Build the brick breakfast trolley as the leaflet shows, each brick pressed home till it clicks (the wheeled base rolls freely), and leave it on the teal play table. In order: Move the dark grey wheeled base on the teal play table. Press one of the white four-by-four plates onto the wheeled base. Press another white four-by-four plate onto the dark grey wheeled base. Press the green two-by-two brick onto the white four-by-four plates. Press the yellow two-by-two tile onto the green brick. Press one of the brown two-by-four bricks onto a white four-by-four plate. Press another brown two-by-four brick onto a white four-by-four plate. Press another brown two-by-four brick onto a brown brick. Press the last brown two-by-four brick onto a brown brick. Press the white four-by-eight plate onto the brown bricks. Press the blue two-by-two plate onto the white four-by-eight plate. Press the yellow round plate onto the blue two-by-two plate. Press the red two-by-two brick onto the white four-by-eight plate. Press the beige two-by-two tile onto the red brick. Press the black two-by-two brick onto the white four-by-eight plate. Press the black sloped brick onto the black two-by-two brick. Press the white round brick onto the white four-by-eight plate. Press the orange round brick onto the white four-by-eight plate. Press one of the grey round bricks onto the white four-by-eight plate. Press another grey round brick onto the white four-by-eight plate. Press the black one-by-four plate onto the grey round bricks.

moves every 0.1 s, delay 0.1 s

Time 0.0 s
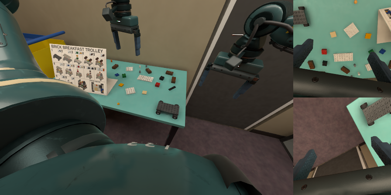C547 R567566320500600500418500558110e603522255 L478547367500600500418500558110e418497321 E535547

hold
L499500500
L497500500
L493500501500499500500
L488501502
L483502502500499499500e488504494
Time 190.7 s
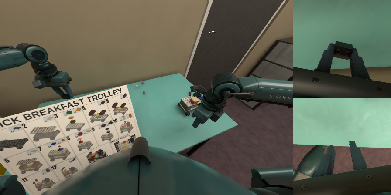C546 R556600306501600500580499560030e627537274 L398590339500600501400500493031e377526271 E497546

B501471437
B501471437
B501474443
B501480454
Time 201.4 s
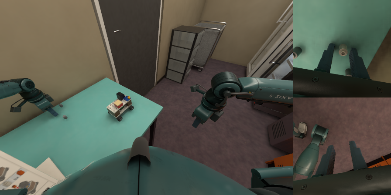C546 R556600306501600500580499560030e624537276 L360624337500600500416500554031e373541268 E497546

hold
L500502500
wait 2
L500495500
L500489501e499492498
L500490501
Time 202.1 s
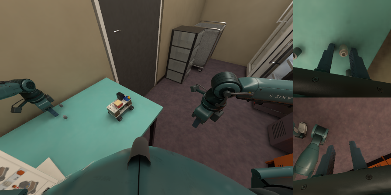C546 R556600306501600500580500560030e624536276 L360623337500600500416500554031e373540268 E497546

L500496500
hold
L499500500500500500469
L500500500
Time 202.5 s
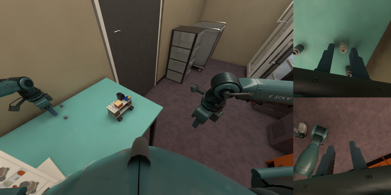C546 R556600306501600500580500560030e624537276 L360622337500600500416500554031e373540268 E497546

hold
hold
hold
hold
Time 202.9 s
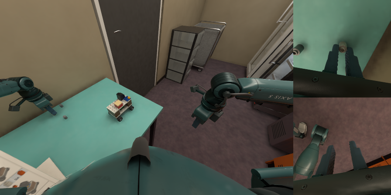C546 R556600306501600500580499560030e624537276 L360622337500600500416500554014e373540268 E497546

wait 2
L500488500
L502476500
L514469501
L528470501
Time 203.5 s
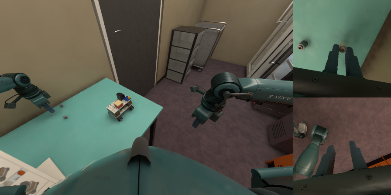C546 R556600306501600500580499560030e624537276 L362614337500600501416500554014e372537265 E497546

L542475502500501500500
L549481502e501489500
L553486502e503491505
L554488502499501499500e505491508
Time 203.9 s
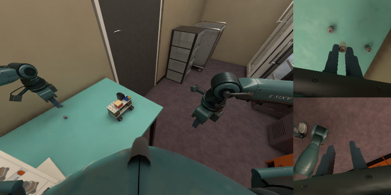C546 R556600306501600500580500560030e624537276 L381604338499600501416499555014e372533265 E497546

L554489502
L554489502
L554489502500501499500
L554489502e513492520
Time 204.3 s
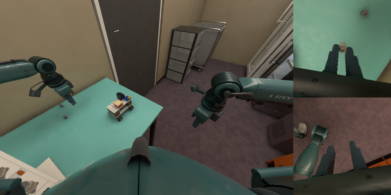C546 R556600306501600500580499560030e624537276 L404599339500600500417500556014e375530271 E497546

L554489502e516488522
L554489502500501500500
L554489502
L553490502
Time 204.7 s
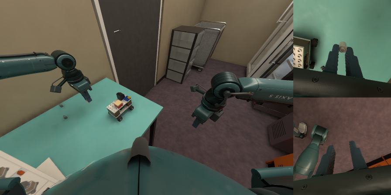C546 R556600306501600500580499560030e624537276 L427595340500600500418499557014e383525281 E497546

L553489502500501499500
L553489502e529489525
L553490502500501500500
L551490502
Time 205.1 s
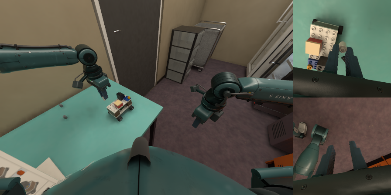C546 R556600306501600500580499560030e624537276 L450590340500600500418500558014e395521292 E497546

L545493502
L537496501500501499500
L525503501
L514508501e510501506
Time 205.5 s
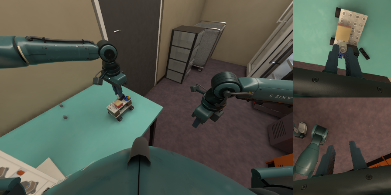C546 R556600306501600500580499560030e624537276 L466588341500600500419500559014e405521298 E497546

L505507500
L501502500500500500500
hold
hold
L500509501
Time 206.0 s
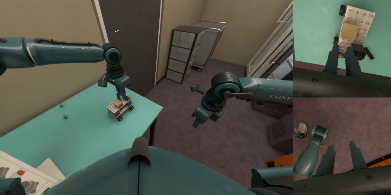C546 R556600306501600500580499560030e624537276 L467590341500600500419500559014e407521299 E497546

L500517501
L500519500
L499514500
L499510500
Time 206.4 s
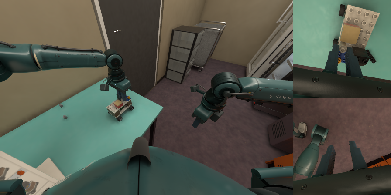C546 R556600306501600500580500560030e624537276 L467597341500600500419500559014e407525300 E497546

L499506499
L499503499
hold
L500500500
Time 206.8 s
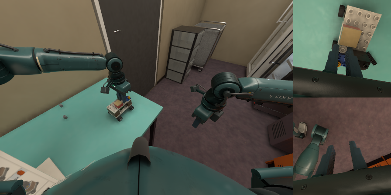C546 R556600306501600500580500560030e624537276 L467599341500600500419500559014e407526300 E497546

hold
hold
L501500500
hold
L501500500
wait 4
L500502500
L500504500
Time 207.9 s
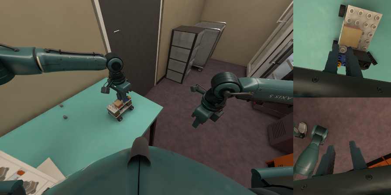C546 R556600306501600500580500560030e624537276 L467599341500600500419500559014e407526300 E497546

L500505500
L500506500
L500508500
L499510499
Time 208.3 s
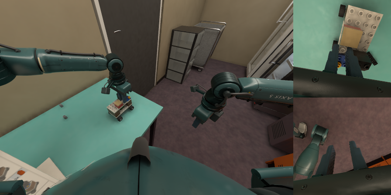C546 R556600306501600500580499560030e624537276 L467600342500600501419500559014e407526301 E497546

L499511499
hold
hold
L499503499
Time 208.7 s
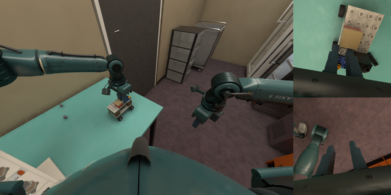C546 R556600306501600500580499560030e624537276 L467601342500600501419500559014e407527301 E497546

L499500499499500500510
L500500499500500500505
hold
L500500500500500500500
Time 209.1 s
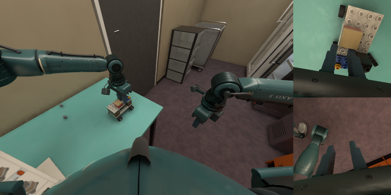C546 R556600306501600500580500560030e624537276 L467601341500600500419500559020e407527301 E497546

hold
hold
hold
L500481500e499488497
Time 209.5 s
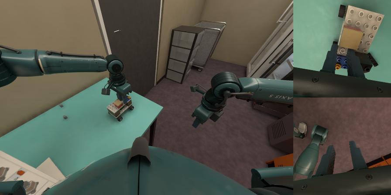C546 R556600306501600500580499560030e624537276 L467601341500600500419500559019e407527301 E497546

L498464500500499500500e497480494
L487465500501495500500e489483490
L474480499501491500511e480491486
L461492500501488499500e471496480
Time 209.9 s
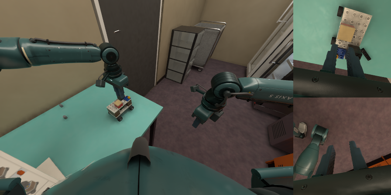C546 R556600306500600500580500560030e624537276 L462588341500600501415500553021e402520296 E497546

L452499499501486499500e467500476
L448502499501485499500e467502474
L448502498502485499500
L448501498502485500500
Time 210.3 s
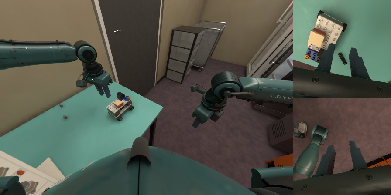C546 R556600306500600500580500560030e624537276 L441588340502600504406501534030e388521285 E497546

L448502499502485500500
L450502499501485500500
L451502499501486500500
L457501499502488500500e485503478
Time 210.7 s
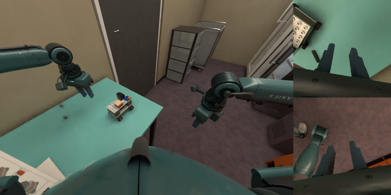C546 R556600306500600500580500560030e624537276 L422589340502600506401501515030e380524277 E497546

L465501499502490501500
L474500500501492501500
L481501500500494500500
L490501500
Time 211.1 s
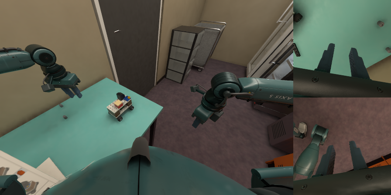C546 R556600306501600500580500560030e624537276 L407589339500600508400500500030e374526268 E497546

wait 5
L501500500
hold
hold
hold
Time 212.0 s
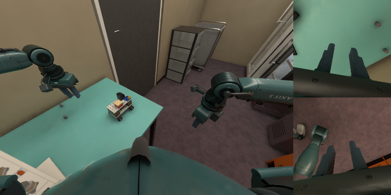C546 R556600306501600500580499560030e624537276 L407590339500600508400500500030e374526268 E497546

B499502505
B495506517
B490512535
B486518551
L499500499 B483521561
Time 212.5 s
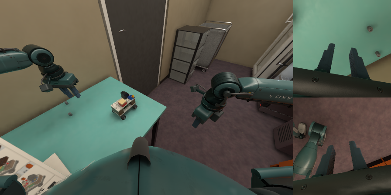C546 R556600306500600500580500560030e622537278 L407590339500600508400500500030e372526264 E497546

B482522564
B483520560
B486517551
B491512535
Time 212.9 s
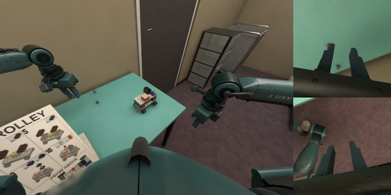C546 R556600306501600500580499560030e624537276 L407590339501600508400501500030e374526268 E497546

B496506517
hold
hold
hold
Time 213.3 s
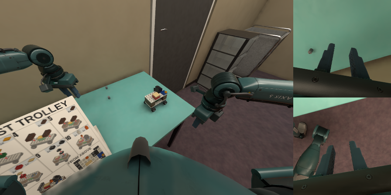C546 R556600306501600500580499560030e624537276 L407590339501600508400501500030e374526268 E497546

hold
hold
hold
L490503500500497500500
L478507499501493500500
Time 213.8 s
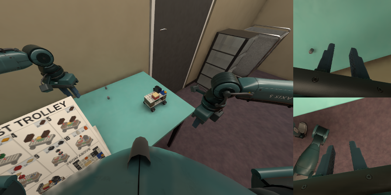C546 R556600306501600500580500560030e624537276 L406590339500600508400500500030e374526267 E497546

L466512499502488500500
L459514499502486500500
L454515498502484501500
L452516498502484501500
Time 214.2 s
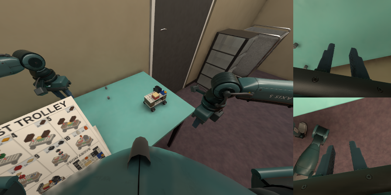C546 R556600306501600500580500560030e624537276 L394594339499599510401501485030e371529263 E497546

L453516498502484501500e495506488
L452516499502484501500e497504493
L452515499502483501500e498503494
L452516498502484501500
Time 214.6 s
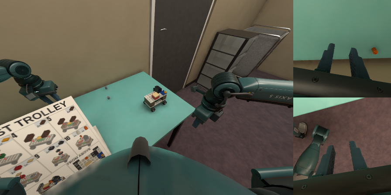C546 R556600306500600500580500560030e624537276 L371601338495599513409501459030e369533258 E497546

L454516498502485502500
L457515498502485502500
L463514499502487502500
L470513499501490501500
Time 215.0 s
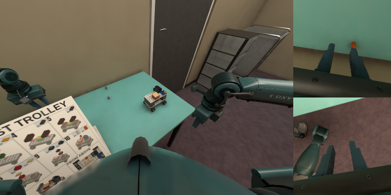C546 R556600306501600500580500560030e624537276 L352608337490599513421501439030e369535259 E497546

L482513500501495501500
L492513500
L498509499
hold
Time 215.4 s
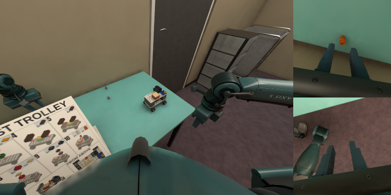C546 R556600306501600500580499560030e624537276 L345614337489598514425501434030e370537260 E497546

hold
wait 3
L500500501
hold
L501500501
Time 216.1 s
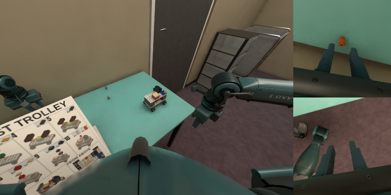C546 R556600306501600500580499560030e624537276 L345614337488598514425500434030e370537260 E497546

hold
hold
L500509500
L500518501
